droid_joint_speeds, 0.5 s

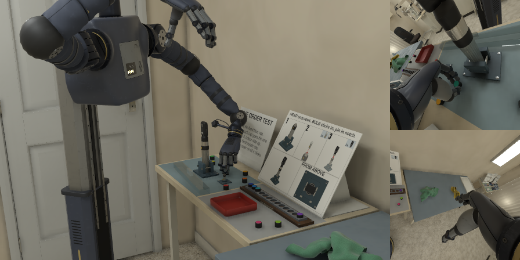R joints 115 67 -72 118 -91 98 -130, 449 -284 604, 0 0 -100, 100 0 0, 96, tips 15 -12 123, 21 106 124, 4 106 125, -13 107 122, -28 104 102. L joints 3 69 -47 78 120 -54 -120, 283 421 20, 0 0 -100, 6 100 0, 13, tips 16 -35 123, 24 -63 125, 6 -63 124, -10 -40 62, -21 -39 56. Torso joints 921. Base. Camera 944 -1421 705, -38 89 -25, 92 39 -4

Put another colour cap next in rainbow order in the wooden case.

[0.00, 0.00, 0.00, -0.01, 0.00, 0.00, 0.00, 0.00, 0.000, 0.000, 0.000, 0.000, 0.000, 0.000, 0.000, 0.000, 0.000, 0.000, 0.000, 0.000, 0.000, 0.000, 0.000, 0.18, 0.02, -0.01, 0.22, -0.18, -0.04, 0.36, 1.00, 0.000, 0.000, 0.000, 0.000, 0.003, 0.000, 0.000, 0.002, 0.000, 0.000, 0.000, -0.005, 0.000, -0.002, -0.007, 0.000, 0.000, 0.000, 0.000]
